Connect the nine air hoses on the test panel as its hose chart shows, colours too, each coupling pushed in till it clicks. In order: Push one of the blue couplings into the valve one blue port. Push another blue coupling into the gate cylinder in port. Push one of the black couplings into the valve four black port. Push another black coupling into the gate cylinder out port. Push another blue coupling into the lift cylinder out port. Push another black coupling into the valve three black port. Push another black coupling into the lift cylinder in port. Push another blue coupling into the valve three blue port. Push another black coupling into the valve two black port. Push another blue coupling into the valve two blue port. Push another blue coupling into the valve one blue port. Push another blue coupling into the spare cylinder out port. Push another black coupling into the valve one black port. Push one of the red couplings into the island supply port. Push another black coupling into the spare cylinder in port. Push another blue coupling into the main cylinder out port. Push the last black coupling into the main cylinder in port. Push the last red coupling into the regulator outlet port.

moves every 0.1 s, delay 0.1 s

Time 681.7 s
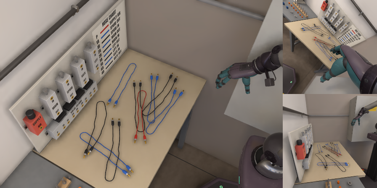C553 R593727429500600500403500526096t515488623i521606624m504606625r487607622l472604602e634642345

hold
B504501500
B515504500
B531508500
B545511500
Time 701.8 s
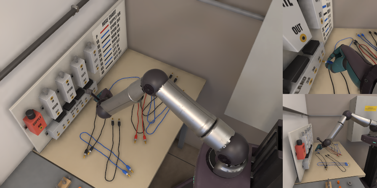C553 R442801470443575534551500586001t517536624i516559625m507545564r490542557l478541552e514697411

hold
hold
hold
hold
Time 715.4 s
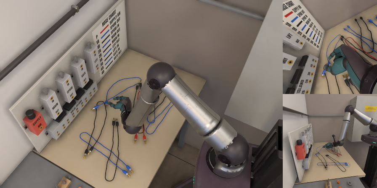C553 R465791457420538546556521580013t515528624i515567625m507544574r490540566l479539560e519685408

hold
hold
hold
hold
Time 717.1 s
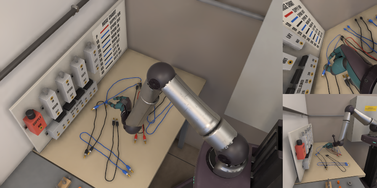C553 R465791457420538546556521580013t515528624i515567625m507544574r490540566l479539560e519685408

hold
hold
hold
hold
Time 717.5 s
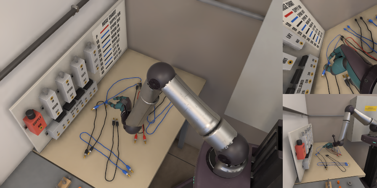C553 R465791457420538546556521580013t515528624i515567625m507544574r490540566l479539560e519685408

hold
hold
R501487500501499499500
R500477502501498498500
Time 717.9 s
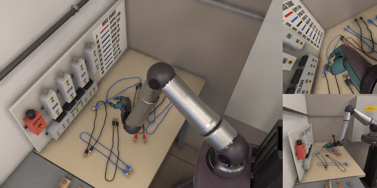C553 R465791457420538546556521580013t515528624i515567625m507544574r490540566l479539560e519685408

R497477506501491496500
R493486511500485493500
R490502515500479491500
R489514517500476490500
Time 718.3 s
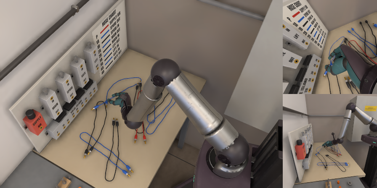C553 R464786459418542539549518585013t515528624i515567625m507544574r490540566l479539560e522680408

R489520517501474490500
R489521517501474490500
R489519516502474490500
R490517516502474490500
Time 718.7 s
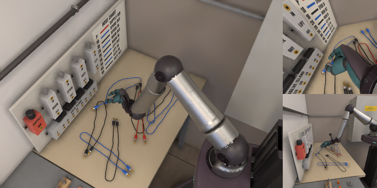C553 R459792463415551517527513595013t515528624i515567625m507544574r490540566l479539560e525682413

R491515515503474490500
R492513513504474491500
R492511512504474491500
R493510511505474492500
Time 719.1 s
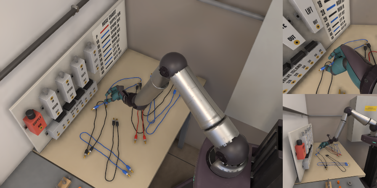C553 R456797467419559496501508600013t515528624i515567625m507544574r490540566l479539560e530686421

R494507511505474492500
R495506510506474492500
R493507509506476493500
R491510507506479494500
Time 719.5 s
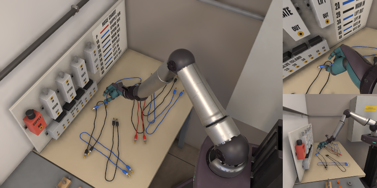C553 R454800469428566478474504596013t515528624i515567625m507544574r490540566l479539560e538691430

R488513503505484496500
R487515499504490498500
R490512497
hold
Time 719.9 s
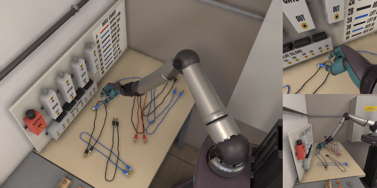C553 R450804470436571470458501591013t515528624i515567625m507544574r490540566l479539560e544698437

R497502498501499500500
hold
hold
hold
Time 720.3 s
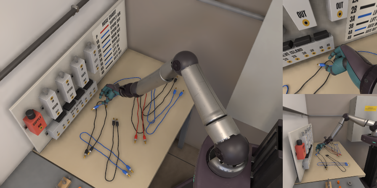C553 R449805470436571470457500590013t515528624i515567625m507544574r490540566l479539560e543701437

R501499498
hold
hold
hold
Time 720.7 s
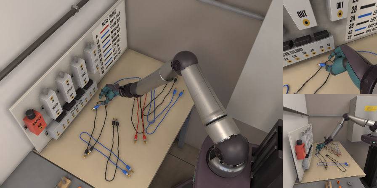C553 R449805469436571470457500590013t515528624i515567625m507544574r490540566l479539560e543700437

hold
hold
hold
hold
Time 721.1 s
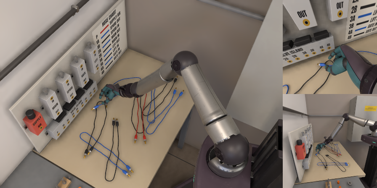C553 R449805469436571470457500590013t515528624i515567625m507544574r490540566l479539560e543700437

hold
R495502496500499500500
R488506491500498500500
R481512487500497501500
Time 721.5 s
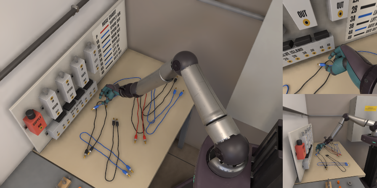C553 R449806469437571470457500590013t515528624i515567625m507544574r490540566l479539560e543701437

R479517485500497501500
R481520487500497501500
R486521489500497500500
R492517494
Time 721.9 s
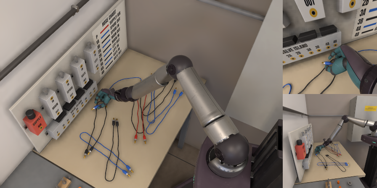C553 R442811465437571467454500589013t515528624i515567625m507544574r490540566l479539560e539706437

R497512496
R499507497
Ri499499500
hold
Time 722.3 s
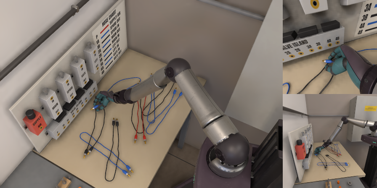C553 R441814464438571467453500588013t515528624i515567625m507544574r490540565l479539559e537710437

Ri500499500
hold
hold
Rr500500501
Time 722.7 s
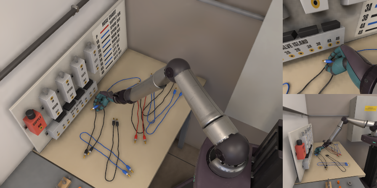C553 R441814464438571467453499588013t515528624i515566625m507544574r490540565l479539559e537710436

hold
hold
Rr500501502l500500501
hold
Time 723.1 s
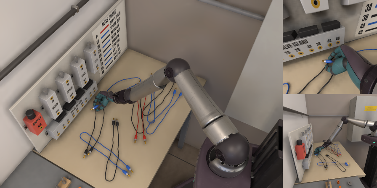C553 R441814464438572467453499588013t515528624i515566625m507544574r490540565l479539559e537710436

hold
hold
Rr500500501
hold
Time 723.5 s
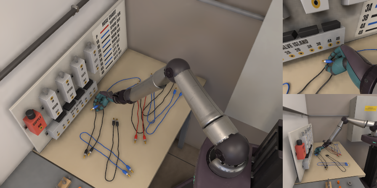C553 R441814464438572467453499588013t515528624i515566625m507544574r490541566l479539560e537710436

hold
Rl499500500
hold
hold
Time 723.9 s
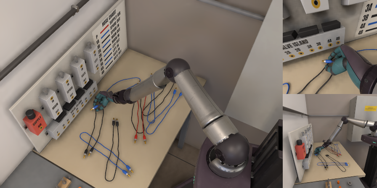C553 R441814464438572467453499588013t515528624i515566625m507544574r490541566l479539560e537710436

hold
Rr499499501
hold
hold
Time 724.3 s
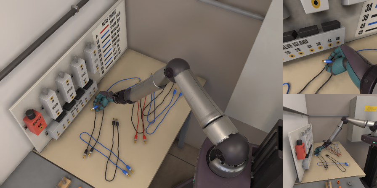C553 R441814464438572467453499588013t515528624i515566625m507544574r490540566l478539560e537710436

hold
hold
Rl501500500
Rr501500500
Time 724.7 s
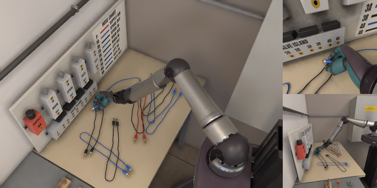C553 R441814464438571467453499588013t515528624i515566625m507544574r489540566l478539560e537710436

hold
hold
hold
hold
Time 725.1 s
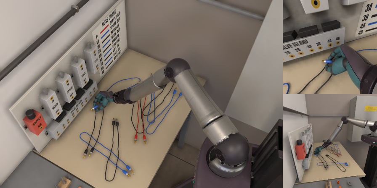C553 R441814464438571467452499588013t515528624i515566625m507544574r490540566l479539559e537710437

hold
hold
hold
Rr500501500
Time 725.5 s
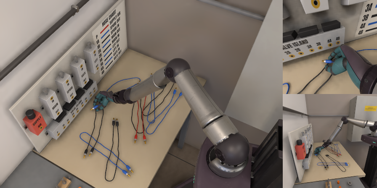C553 R441814464438571467452499588013t515528624i515566625m507544574r490540566l479539559e537710437

hold
Rl499500501
hold
hold
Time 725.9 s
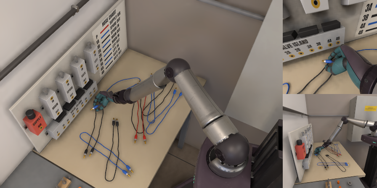C553 R441814464438571467452499588013t515528624i515566625m507544574r490541566l479539560e537710437

Rr500499500
hold
hold
Rr499499501
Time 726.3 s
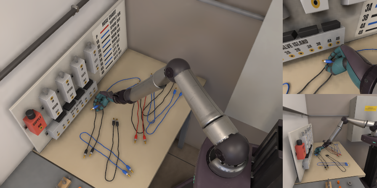C553 R441814464438571467452499588013t515528624i515566625m507544574r490540566l478539560e537710436

R501502498500500499500
R500500499503500493500l501501500
R498498499506500488500r500500501
R497498500507501486500
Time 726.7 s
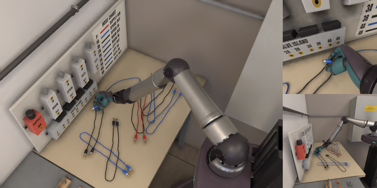C553 R441815464441574468452500588013t515528624i515566625m507544574r489540566l479539560e536709436

R497498500506501488500
R499499500r501500500
R500500500502500496500l500499500
hold
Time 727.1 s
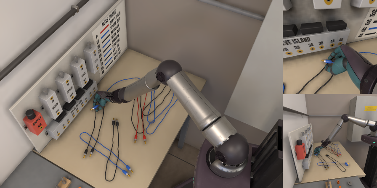C553 R440815464450582473453500588013t515527624i515566625m507544574r490540567l479540560e528704429

Rt500501500i500498500
Rt500505499i501495499m500500499r500501498l500500498
Rt500506499i501494499m500500497r500500497l501500497
Ri500495499
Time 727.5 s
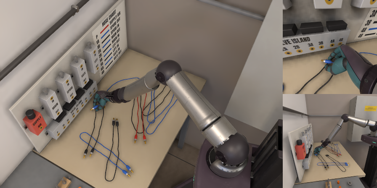C553 R440815465451583473453500588009t516530624i516563625m507544573r490540565l479539559e528704428

Rt499497501i499504501m499500502r500500501l500500501
Rt498495501m499500502
Rt498494501i499506501m500500502
Rt498495501m500500501l500500501
